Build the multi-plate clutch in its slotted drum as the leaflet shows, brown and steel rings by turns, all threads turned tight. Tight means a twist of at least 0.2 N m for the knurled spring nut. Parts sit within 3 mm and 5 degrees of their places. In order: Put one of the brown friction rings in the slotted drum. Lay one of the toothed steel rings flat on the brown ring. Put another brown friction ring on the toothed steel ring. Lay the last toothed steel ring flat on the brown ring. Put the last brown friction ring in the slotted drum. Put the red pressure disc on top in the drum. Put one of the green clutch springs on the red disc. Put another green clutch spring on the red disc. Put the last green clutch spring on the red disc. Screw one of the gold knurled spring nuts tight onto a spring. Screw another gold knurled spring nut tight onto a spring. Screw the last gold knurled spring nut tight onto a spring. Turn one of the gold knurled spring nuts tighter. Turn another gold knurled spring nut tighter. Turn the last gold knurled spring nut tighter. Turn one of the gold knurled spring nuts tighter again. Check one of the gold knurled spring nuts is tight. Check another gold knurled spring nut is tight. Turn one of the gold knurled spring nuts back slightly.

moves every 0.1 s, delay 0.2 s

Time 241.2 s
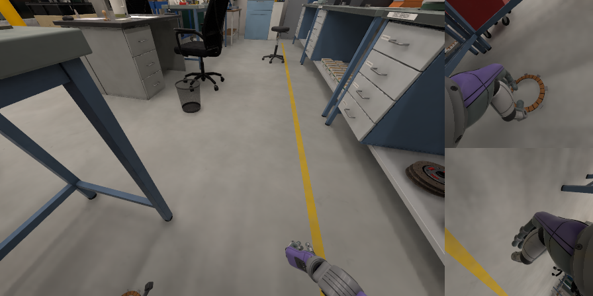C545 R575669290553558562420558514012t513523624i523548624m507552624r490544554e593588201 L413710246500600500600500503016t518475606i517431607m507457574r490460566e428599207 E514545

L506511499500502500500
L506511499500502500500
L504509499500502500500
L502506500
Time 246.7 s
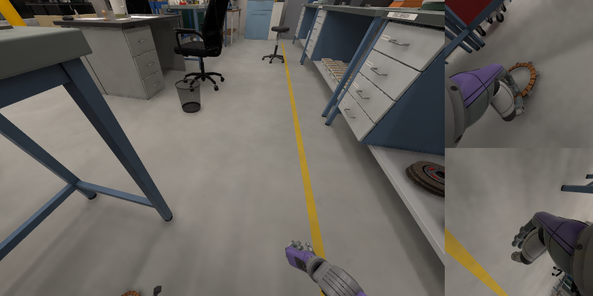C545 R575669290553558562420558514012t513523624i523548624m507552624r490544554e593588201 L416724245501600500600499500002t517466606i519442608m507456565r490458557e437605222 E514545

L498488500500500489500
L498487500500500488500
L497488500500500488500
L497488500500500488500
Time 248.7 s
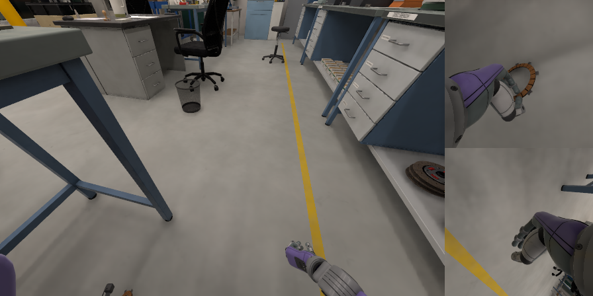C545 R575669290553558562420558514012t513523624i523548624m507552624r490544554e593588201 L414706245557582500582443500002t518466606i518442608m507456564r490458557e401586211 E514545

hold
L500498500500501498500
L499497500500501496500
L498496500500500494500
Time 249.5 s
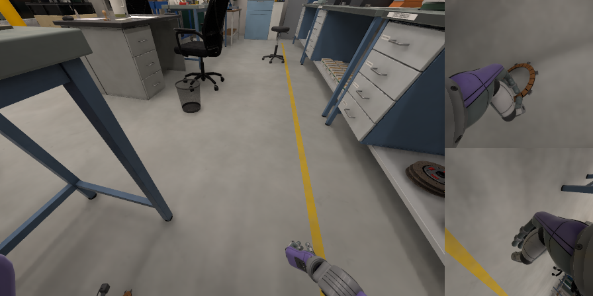C545 R575669290553558562420558514012t513523624i523548624m507552624r490544554e593588201 L413704245563577499577437499002t518466606i518443608m507456564r490458557e397583214 E514545

L496494500500500491500e485491523
L496495499499500491500e489493521
L494495500499500491500e493495515
L496495501500500491500e500501501
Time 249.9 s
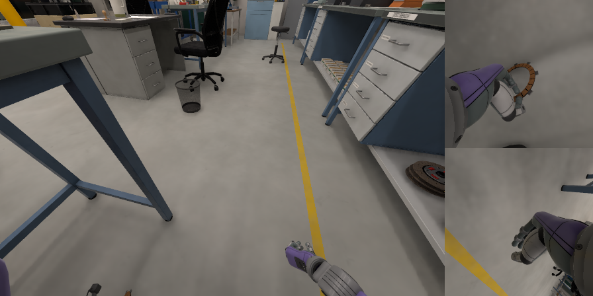C545 R575669290553558562420558514012t513523624i523548624m507552624r490544554e593588201 L413702245573569499569427499002t518466606i518443608m507456564r490458557e391580221 E514545

L496495502500500490500e505503493
L496495500500500490500
L497495500501500490500
L498496499501500490500
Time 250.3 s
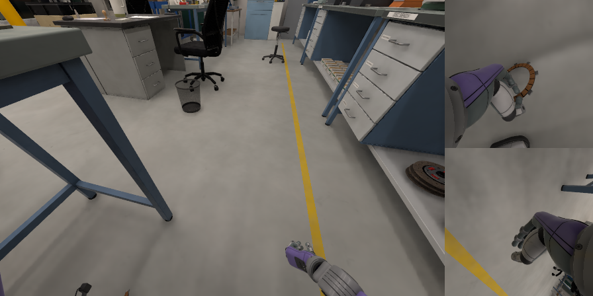C545 R575669290553558562420558514012t513523624i523548624m507552624r490544554e593588201 L411699245581559499559419500002t518466607i518443608m507456564r490458557e390579223 E514545

L498496500500500489500
L499496501500500489500
L500495501500500489500
L502494499500500489500
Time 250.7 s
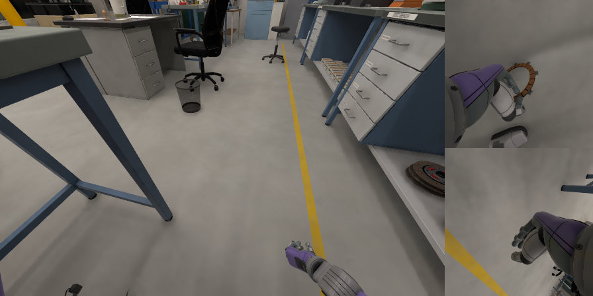C545 R575669290553558562420558514012t513523624i523548624m507552624r490544554e593588201 L410697245589547499547411500002t518466607i518443608m507456564r490458557e394583222 E514545

L503492500500500489500
L505491500500500489500
L505489500500500490500
L507488500500500491500
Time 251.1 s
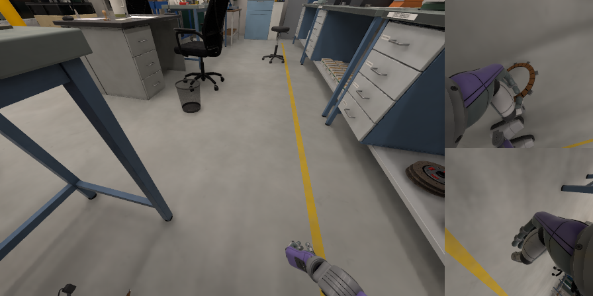C545 R575669290553558562420558514012t513523624i523548624m507552624r490544554e593588201 L411694245595532499532405500002t518466607i518443608m507456564r490458557e398588225 E514545

L508485500500500491500
L509484500500500492500
L509483500500500493500
L509484500500500495500
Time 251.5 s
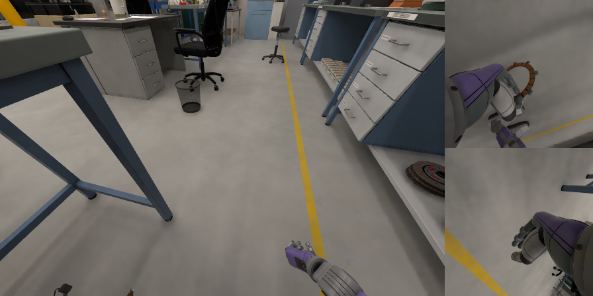C545 R575669290553558562420558514012t513523624i523548624m507552624r490544554e593588201 L414688245598519500519402500002t518467607i518443608m507456564r490458557e399588226 E514545

L509485500500500497500t499496498
L508487500500500498500
L507489500
L504491500
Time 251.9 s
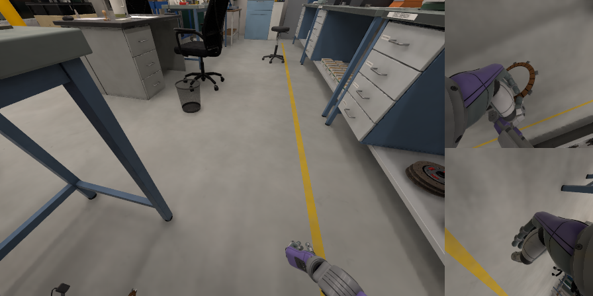C545 R575669290553558562420558514012t513523624i523548624m507552624r490544554e593588201 L418682245599512500512401500002t518467607i518443608m507456564r490458557e395584221 E514545

L503494500
hold
hold
hold
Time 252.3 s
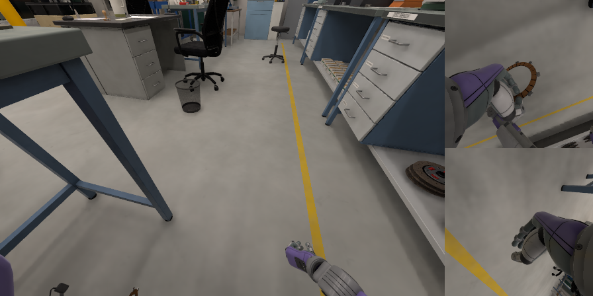C545 R575669290553558562420558514012t513523624i523548624m507552624r490544554e593588201 L420678245599511500511401500002t517466607i518443608m507456564r490458557e392580219 E514545

L500499500
hold
hold
hold
L502500501
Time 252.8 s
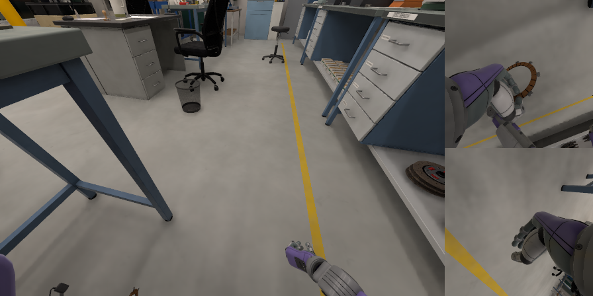C545 R575669290553558562420558514012t513523624i523548624m507552624r490544554e593588201 L420677245599511500511401500002t517466607i518443608m507456564r490458557e392580218 E514545

L504499503
L507498506
L509497508
L513496511500499499500e496496504
L517496515e496495504
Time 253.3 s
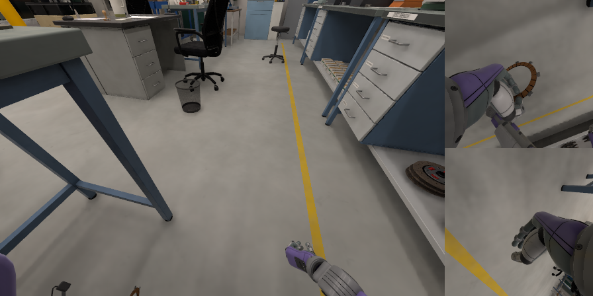C545 R575669290553558562420558514012t513523624i523548624m507552624r490544554e593588201 L422677246599511500511401500002t517466607i518443608m507456564r490458557e392579218 E514545

L521495519500499500500
L524494520500499500500
L526492522500498500500
L528492523
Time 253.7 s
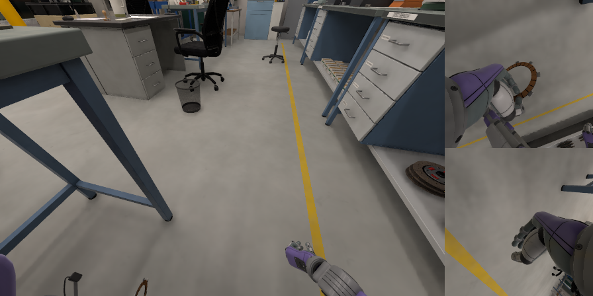C545 R575669290553558562420558514012t513523624i523548624m507552624r490544554e593588201 L429675252599510501510401500002t517466607i518443608m507456564r490458557e390578220 E514545

L529492523500498499500
L530492522
L531491521500498500500
L530491519
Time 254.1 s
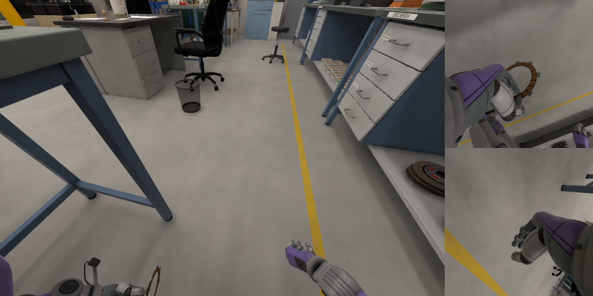C545 R575669290553558562420558514012t513523624i523548624m507552624r490544554e593588201 L440672261599510503510400500002t517466607i518443608m507456564r490458557e389578222 E514545

L532490519500498500500
L533490518
L533490516500498499500
L533489516e501503517
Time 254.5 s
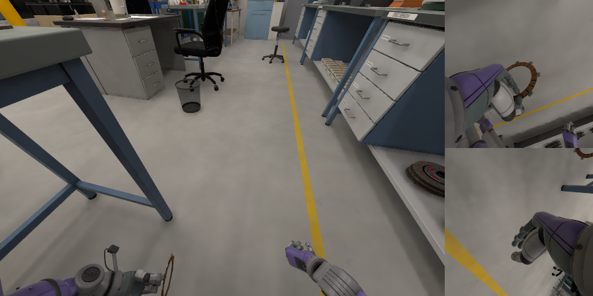C545 R575669290553558562420558514012t513523624i523548624m507552624r490544554e593588201 L453669269599510505510400501002t517466607i518443608m507456564r490458557e389578227 E514545

L533489515500498500500e501503519
L533490515e502503520
L534489515500499500500e504505520
L532489516500499499500e505505521
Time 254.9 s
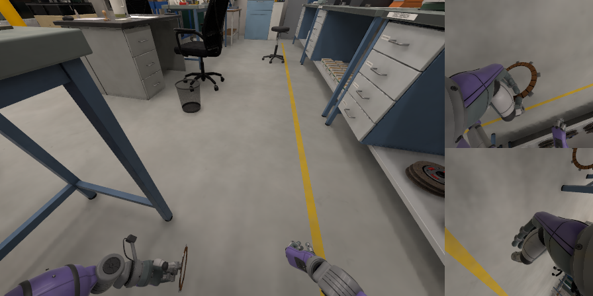C545 R575669290553558562420558514012t513523624i523548624m507552624r490544554e593588201 L467664276599509508509400501002t517466607i518443608m507456564r490458557e389580233 E514545

L531487516500498499500e505505521
L530486516500498500500e506505518
L529485517
L528484519500498500500
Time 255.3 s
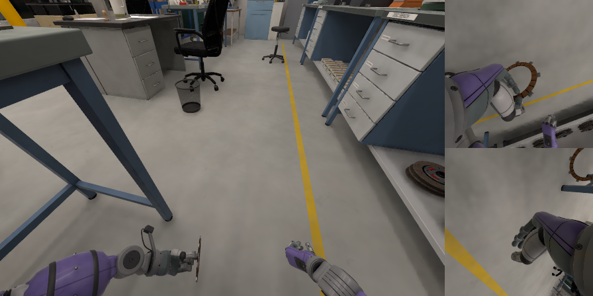C545 R575669290553558562420558514012t513523624i523548624m507552624r490544554e593588201 L480660282599508510508400501002t517466607i518443608m507456564r490458557e391582241 E514545

L527482519
L526480520500498500500
L525480521
L524479521500498500500
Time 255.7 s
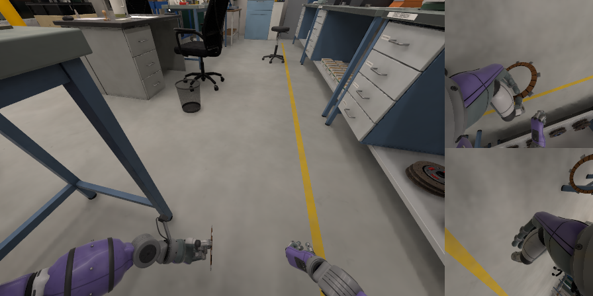C545 R575669290553558562420558514012t513523624i523548624m507552624r490544554e593588201 L492653290599508512508400501002t517466607i518443608m507456564r490458557e395585246 E514545

L523478521
L523478521500498499500
L524478522
L524478521
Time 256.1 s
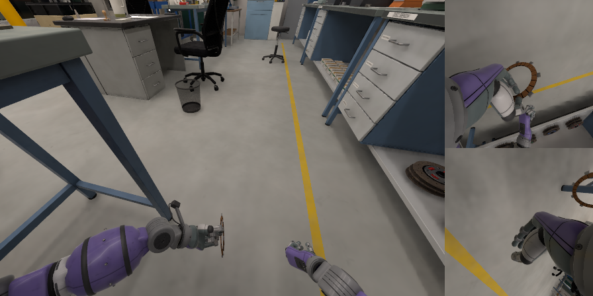C545 R575669290553558562420558514012t513523624i523548624m507552624r490544554e593588201 L502644298599508514508400501002t517466607i518443608m507456564r490458557e401589249 E514545

L522479520500499500500
L521481519500498500500
L519484516500498500500e515505514
L516486514
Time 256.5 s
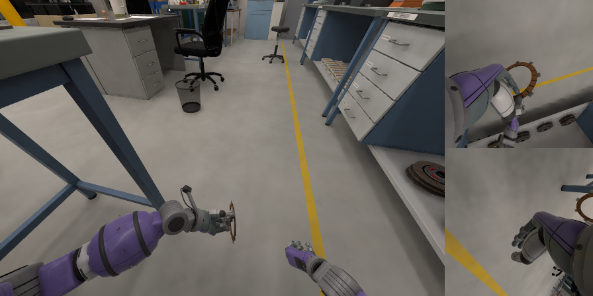C545 R575669290553558562420558514012t513523624i523548624m507552624r490544554e593588201 L512635307598507516507400501002t517466607i518443608m507456564r490458557e408593254 E514545

L513488512500499500500
L510491509
L506494506
L503496504
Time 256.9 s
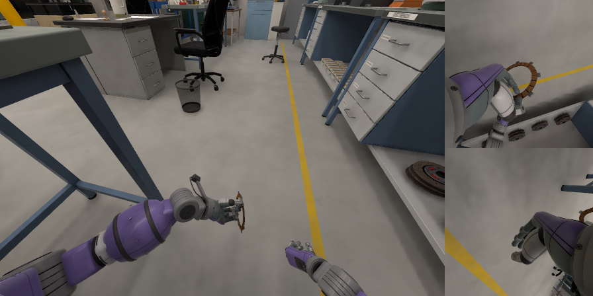C545 R575669290553558562420558514012t513523624i523548624m507552624r490544554e593588201 L519629313598507518507400501002t517466607i518443608m507456564r490458557e414595260 E514545

L502498502
hold
hold
hold
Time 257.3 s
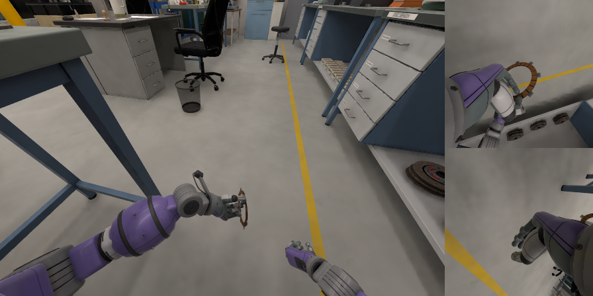C545 R575669290553558562420558514012t513523624i523548624m507552624r490544554e593588201 L521627315598507518507400501002t517466607i518443608m507456564r490458557e416596261 E514545

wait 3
R497498499501499501500t502506500i501516501m500513501r500497509
R494497498503498502500t502505500i501517502m500514501
R488494496506497504500i500513501r500498507 Lt502496498i501504498
R484492494508496506500i500505500r500499505
R480489494510495507500r500499504
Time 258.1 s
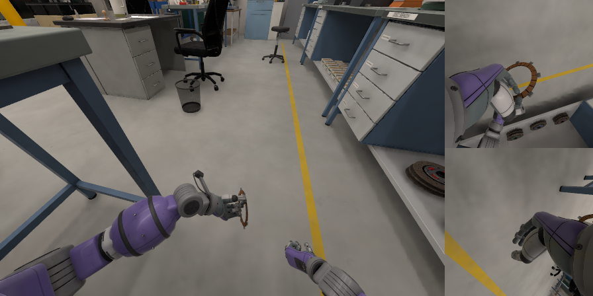C545 R573668290551558564419557514019t514527624i524560625m507562625r490541561e594587200 L521627315598507518507400501002t517466607i518443608m507456564r490458557e416596261 E514545

R477487493512494508500i500501500
R475487493512493509500
R474487492512493509500
R475488493512493509500
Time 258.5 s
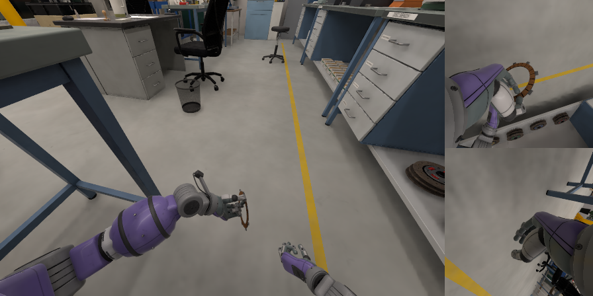C545 R565664288541553574413547515022t515528624i524565625m507566625r490540566e593586193 L521627315598507518507400501002t518467607i519443608m507456564r490458557e416596261 E514545

R475488492513493509500
R476488493512494509500
R474488492512494509500
R475487494513493508500
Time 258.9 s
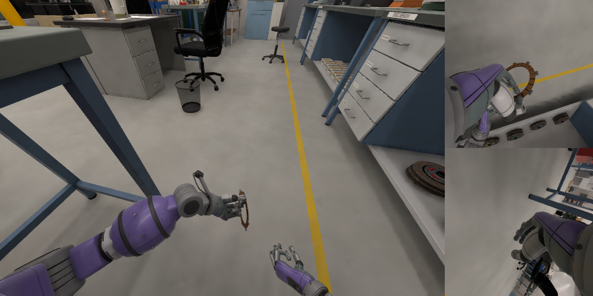C545 R554658285527543586406532513023t515528624i524565626m507566625r490540566e590586186 L521627315598507518507400501002t518467607i519443608m507456564r490458557e416596261 E514545

R475488493513493509500
R476489493512493509500
R475489493512493509500
R475488494512493508500 Lt499495498
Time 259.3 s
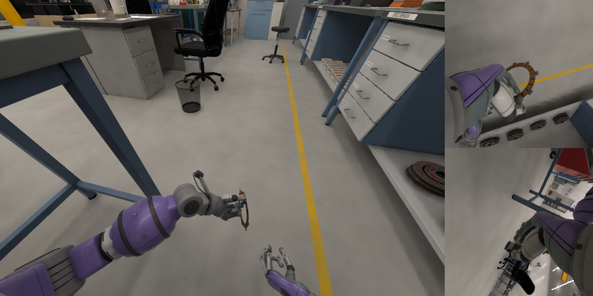C545 R543653282514530594402518509023t515528624i524565626m507566625r490540566e585588182 L521627315598507518507400501002t518467607i519443608m507456564r490458557e416596261 E514545

R475488494512494509500
R475488494512494509500
R475489495512494509500
R478490500510494507500
